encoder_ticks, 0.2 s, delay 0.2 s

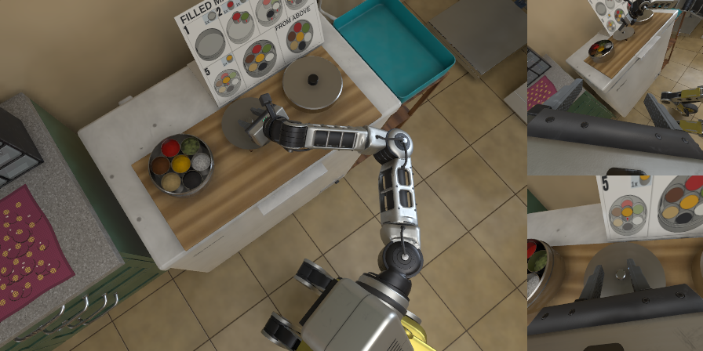R joints 81 64 -64 102 -127 73 47, 586 -362 928, 76 -14 -64, -18 -98 0, 42. L joints 84 69 -21 107 -57 92 -34, 352 246 1137, 43 -74 -52, -88 -20 -43, 110. Torso joints 233. Base. Camera 299 -8 1888, 15 -23 -96, -84 -54 0
2972,2773,1315,3203,606,2876,2582,42,3002,2832,1810,3268,1402,3090,1658,110,233,0,0,2048

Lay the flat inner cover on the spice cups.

2946,2799,1290,3218,590,2831,2601,42,3007,2829,1808,3265,1401,3093,1660,110,231,0,0,2048
